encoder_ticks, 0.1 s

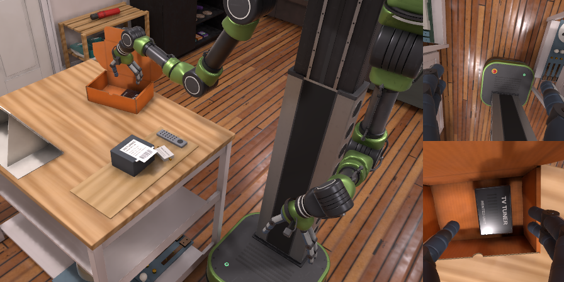R joints 90 21 85 3 -64 158, 58 -811 127, -20 -6 -98, -30 95 0, 94, tips 0 -56 145, 12 54 147, -12 55 147. L joints 5 -15 126 42 -105 99, 365 174 118, 5 0 -100, 4 -100 0, 126, tips 0 75 145, 12 -74 147, -12 -74 147. Torso joints 668. Base. Camera 1098 394 1051, -64 -45 -63, -61 79 6
3073,2282,3012,2080,1322,3843,94,0,-56,145,12,54,147,-12,55,147,2107,1872,3476,2524,855,3174,126,0,75,145,12,-74,147,-12,-74,147,668,0,0,2048

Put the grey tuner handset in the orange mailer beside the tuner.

3075,2267,3035,2095,1300,3817,93,0,-53,145,12,52,147,-12,52,147,2107,1872,3476,2525,855,3174,126,0,75,146,12,-74,147,-12,-74,147,668,0,0,2048
